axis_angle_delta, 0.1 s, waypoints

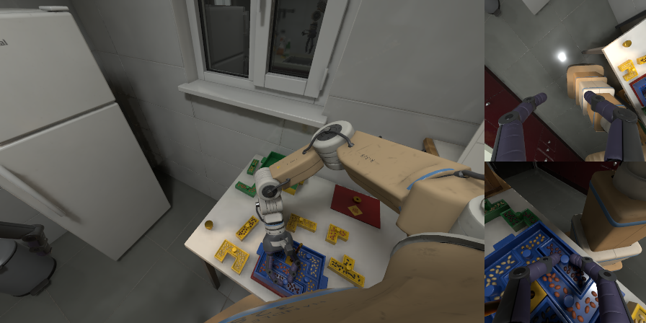R 154 -209 868, -70 13 -70, 20 98 -2, 14, tips 0 -16 145, 0 14 146. L 341 265 1165, 0 0 -100, 0 -100 0, 59, tips 0 38 146, 0 -38 146. Base. Head -26 43. Camera 92 -35 1477, 66 -32 -68, -44 -90 0

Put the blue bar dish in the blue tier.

right position: 0.1 0.0 2.4; rotation: -0.78 -0.62 -0.03 5.6; gripper: 2.3; thumb: 0.0 -0.1 0.1; index: 0.0 0.6 0.1
left position: 0.0 -0.1 0.0; rotation: 0.43 -0.91 -0.01 0.1; gripper: 5.9; thumb: 0.0 0.0 0.0; index: 0.0 0.0 0.0
base: 0.0 0.0 0.1
head: 0.5 0.3
